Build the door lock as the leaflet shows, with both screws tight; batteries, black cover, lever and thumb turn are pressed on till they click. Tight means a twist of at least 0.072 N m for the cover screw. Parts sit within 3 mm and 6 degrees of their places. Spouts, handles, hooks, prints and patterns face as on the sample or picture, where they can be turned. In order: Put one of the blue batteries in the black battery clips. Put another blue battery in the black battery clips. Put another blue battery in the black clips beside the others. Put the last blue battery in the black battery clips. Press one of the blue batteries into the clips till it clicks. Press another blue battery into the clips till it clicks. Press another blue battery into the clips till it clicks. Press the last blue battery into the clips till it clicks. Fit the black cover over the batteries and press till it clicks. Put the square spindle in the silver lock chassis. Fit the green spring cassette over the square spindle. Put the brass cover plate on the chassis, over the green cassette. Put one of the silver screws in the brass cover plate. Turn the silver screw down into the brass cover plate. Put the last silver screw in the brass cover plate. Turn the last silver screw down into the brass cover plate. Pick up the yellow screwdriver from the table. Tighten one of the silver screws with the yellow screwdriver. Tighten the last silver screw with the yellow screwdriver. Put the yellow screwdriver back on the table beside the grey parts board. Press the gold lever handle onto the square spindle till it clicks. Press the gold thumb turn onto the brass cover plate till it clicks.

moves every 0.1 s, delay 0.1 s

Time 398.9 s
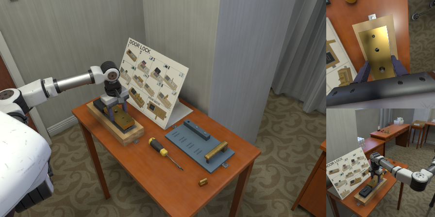C540 R444695472500600500426500433057e366638426

R500510500
hold
R500501500
hold
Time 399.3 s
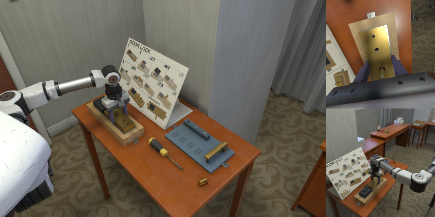C540 R444699472500600500426500433057e366640426

hold
R500500500500500500512
hold
hold
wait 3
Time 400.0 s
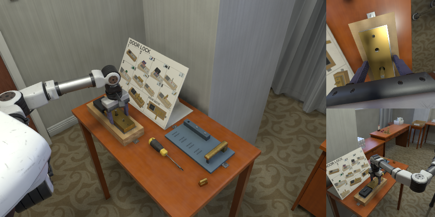C540 R444699472500600500426500433069e366640426

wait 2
R500494500
R500489500
R500487500
R500488500
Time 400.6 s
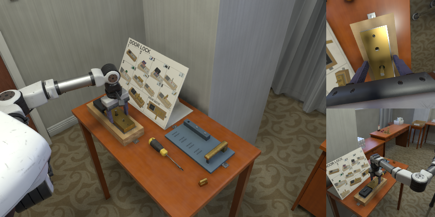C540 R444697472500600500426500433069e366639426

R500492500
hold
hold
hold
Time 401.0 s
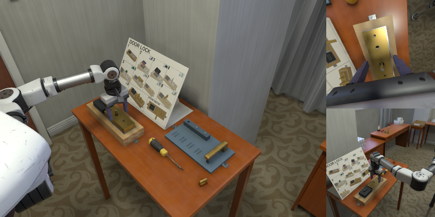C540 R444693472500600500426500433069e366637426

R504494499500498500460
R512487498500493500460
R530487495500482500460
R547491493500471500460e535498515
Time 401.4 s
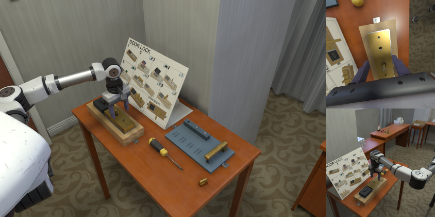C540 R448690471500600500431500427057e367635427

R557496491500465500470e546498517
R561499490500462500500e550496515
R563500490500461500500e555498513
R564501490500461500500
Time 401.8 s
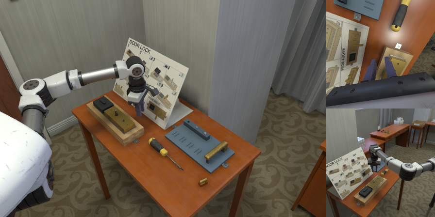C540 R473688468500600500478499403020e386634434

R563503490501461500500
R563504490501461500500
R563506491501461499500
R562508491501461499500
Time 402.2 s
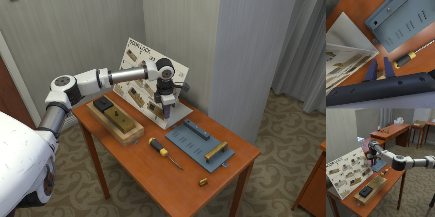C540 R501690464499600499535500406020e411633437

R559510491500463500500
R554510492500467500500
R541510494501474499500
R528508496501482499500
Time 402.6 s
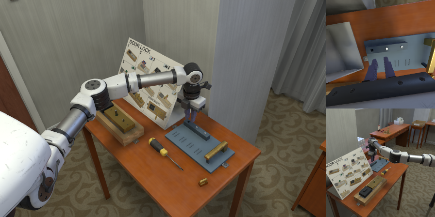C540 R525694461499600499577501436020e437635433

R513504499501491499500
R504501500
R500500501500500500500
hold
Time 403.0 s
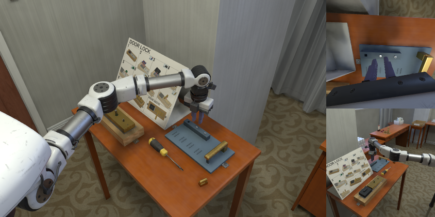C540 R530696460499600500584501446020e445636431

hold
R499511500
R499521500
R500522500
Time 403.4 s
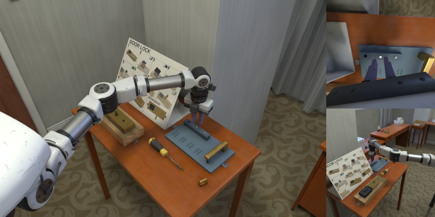C540 R530699460499600500584501446020e445637431

R500516500
R500508500
R500503500
hold
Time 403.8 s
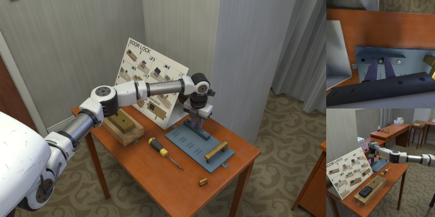C540 R530705460499600500584501446020e445640431

R500500500
R500500500500500500480
hold
R500500500
hold
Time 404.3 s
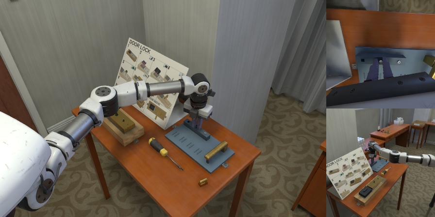C540 R530705460499600500584501446008e445641431

hold
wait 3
R499491500500499500500
R496480501500497500500
R486470504500490500500
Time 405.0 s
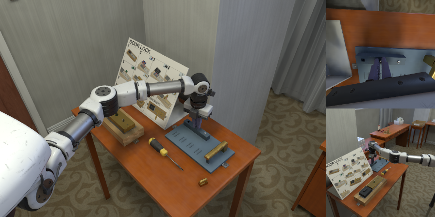C540 R530704460499600500584501446008e445640431

R475464507500483500500
R465461509500477500500
R459462510500472501500
R455466512500468501500e459484508
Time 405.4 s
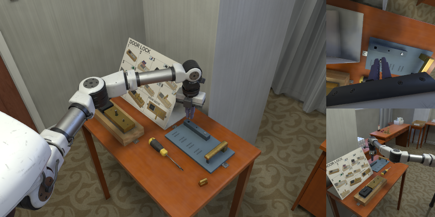C540 R520689463500600500595500467008e434632434

R451471513499465500500
R448476514499464500500
R446481515500463500500
R445486515500461501500
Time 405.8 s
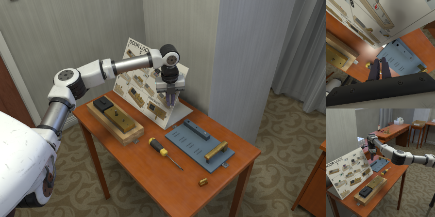C540 R499675468500600500598500518008e415625436

R444491515499460501500
R444496515499460500500
R444501515500460500500
R444507515500461501500
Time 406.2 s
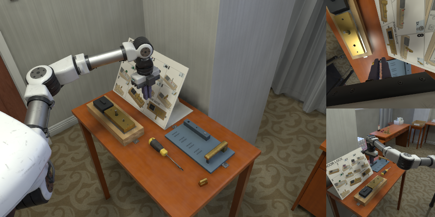C540 R475671474500600500571500570008e394621434

R445513515500462501500
R448520515500463500500e462509489
R451525514500465500500
R458530512500469500500
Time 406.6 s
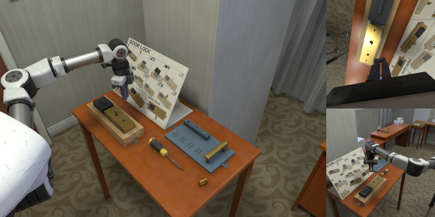C540 R451676479500600500521500598008e376622429

R465531509500475500500
R474526507500482500500
R483518505500488500500
R492510502500494500500
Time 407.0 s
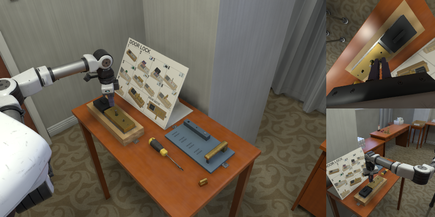C540 R435688483500600500483500599008e366627425

hold
R500500500
hold
R500500500
R500504501500497501500
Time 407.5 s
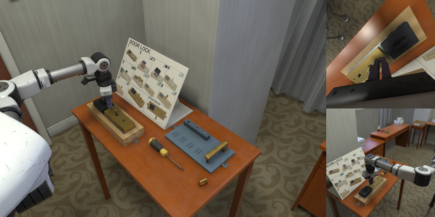C540 R433691484500600500478500597008e364628424

R500508501501494501500
R501510500501495500500
R500509499
R500505500
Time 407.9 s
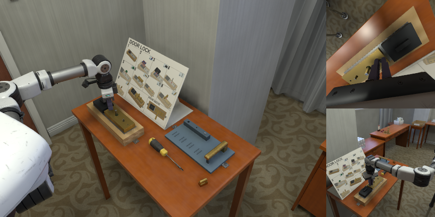C540 R433694484499600500472499596008e365629424

hold
R500500501500500500500
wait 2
R500501501
R500502501500502500500
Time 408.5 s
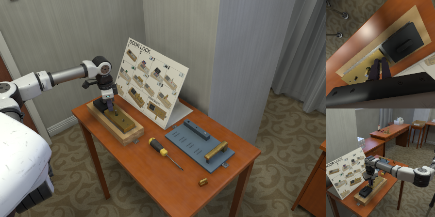C540 R433695484499600500472500596008e365630424

R500502501500505500500
R500502501500511500500
R500502501500528500500
R500502501500544500500
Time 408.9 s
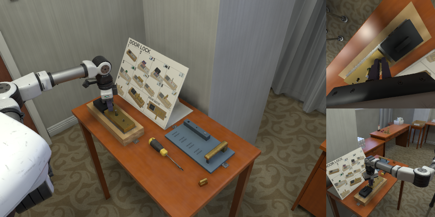C540 R433695484499600500485500599008e365630424

R500502501500552500500
R500502501500553500500
R500502501500553500500
R500502501500553500500
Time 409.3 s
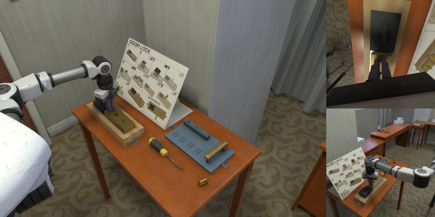C540 R433695484499600500557501582008e365631425

R500502501500554500500
R500502501500554500500
R500501501500553500500
R500501501500553500500
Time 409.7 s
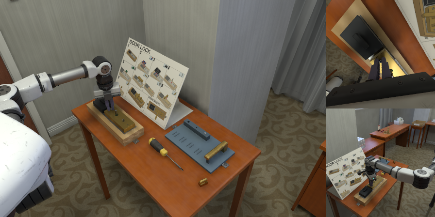C540 R433695484499600500598501517008e365632425

R500501501500554500500
R499501501500554500500
R499501501500553500500
R499501501500553500500
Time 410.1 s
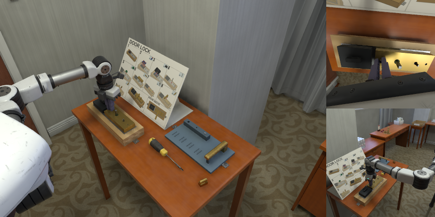C540 R433695484499600500581501442008e364633425

R499501501500553500500
R499501501500553500500
R499501501500554500500
R499501501500554500500
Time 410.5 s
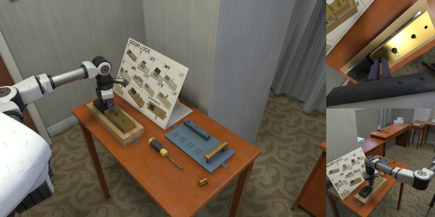C540 R433695484500600500516500401008e364634425

R499501501500553500500
R499501501500553500500
R499501501501553501500
R499501501501553501500
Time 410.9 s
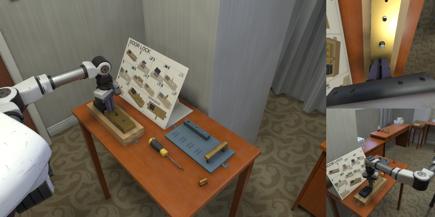C540 R433695484500600500441500419008e364635425

R499501501500554500500
R499501501500554500500
R499501501500553500500
R499501502500553501500
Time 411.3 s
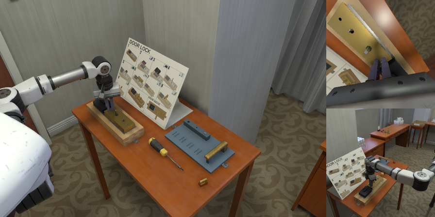C540 R433695483500600500401500485008e364636425

R500501502500553501500
R500500502501550500500
R500498501501532500500
R500496501
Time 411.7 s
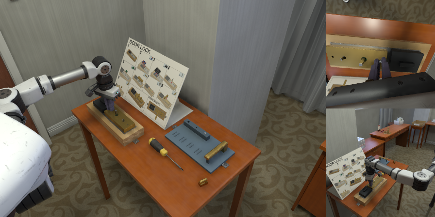C540 R433695483500600500416500555008e364636425

R500495501
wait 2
R500498501500500500510
R500500501500499500507e500503500
R500501501501495500500e498505499
R500501501501489500500
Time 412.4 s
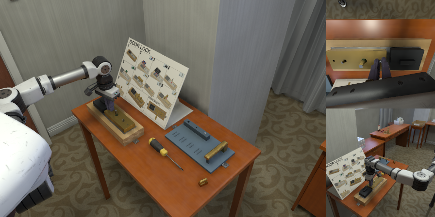C540 R433695483499600499418500558008e364636425

R500501501500472500500
R500500500500456499500
R500499500500449499500
R500500500500448500500
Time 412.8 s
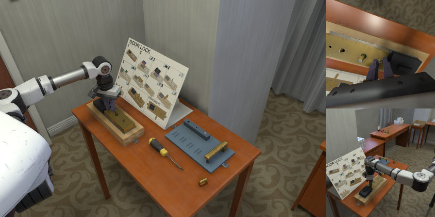C540 R433696484500600500402500521015e364637425

R500500500500448500500
R500500500500448500500
R500500500500447500500
R500500500500447500500e500501500
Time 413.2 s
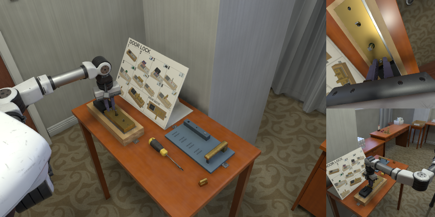C540 R433696484500600500416500446015e364636425

R500500500500448500500
R500500500500448500500
R500500500500447500500
R500500500501447500500
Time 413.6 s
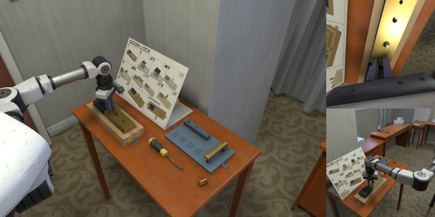C540 R433696484499600500479500402015e364635425

R500500500501448500500
R500500500500448499500
R500500500500447499500e500501500
R500500500500447500500
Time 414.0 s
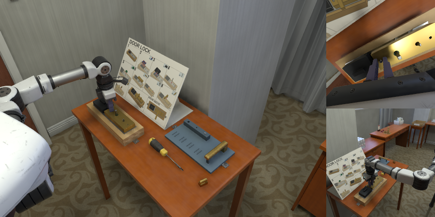C540 R433696484500600500554500416015e364634425

R500500500500448500500
R500499500500448500500
R499500500500447500500
R500501500500447500500e500499500
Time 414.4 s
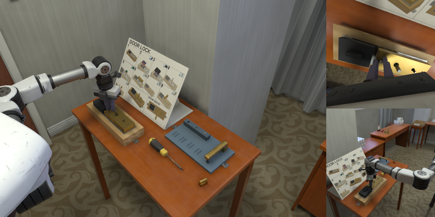C540 R433696484500600500598500479015e364633424

R500501500500448500500
R500500500500448500500
R500500500500447500500e500500500
R500500500501447500500
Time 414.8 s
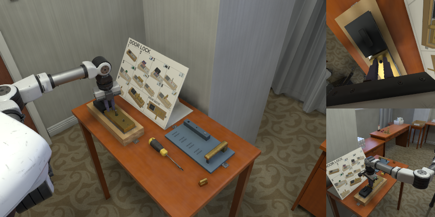C540 R433696484500600500584500555015e364632424

R500500500500448500500
R500500500500448500500
R500500500500447500500
R500500500500451500500
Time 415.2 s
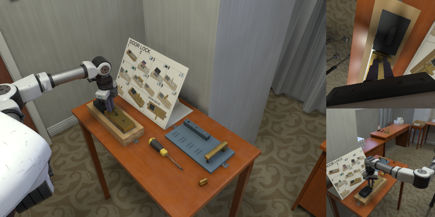C540 R433696484500600500520500598015e364631424

R500500500500469500500
hold
hold
hold
